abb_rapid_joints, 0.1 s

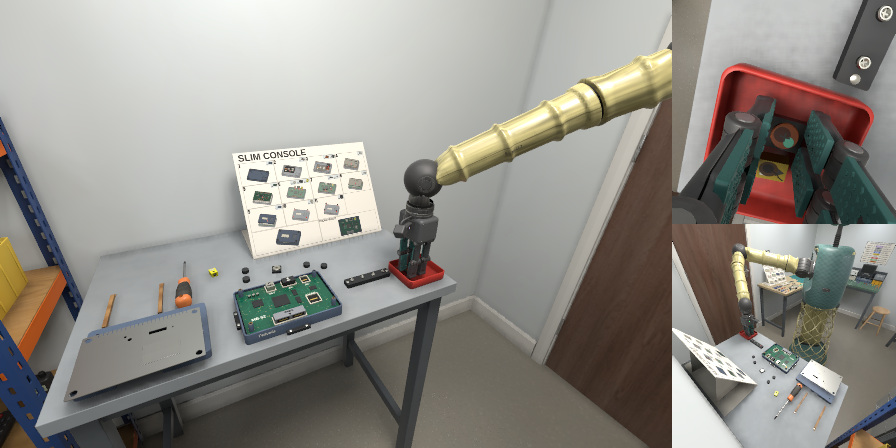R joints 131 72 23 112 91 61 -34, 593 -523 31, 0 -1 -100, 91 -41 0, 25. Torso joints 665. Base. Camera 329 110 472, 57 -70 -44, -77 -63 1
MoveAbsJ [131.2,72.4,22.6,111.9,90.9,60.8,-33.7], vmax, fine, tool0;
g_MoveTo 24.9;
Set_torso [664.7];
Set_base [0.0,0.0,0.0];

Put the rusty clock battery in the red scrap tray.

MoveAbsJ [130.8,72.1,22.7,111.7,91.0,60.4,-33.6], vmax, fine, tool0;
g_MoveTo 35.1;
Set_base [0.1,0.0,0.0];
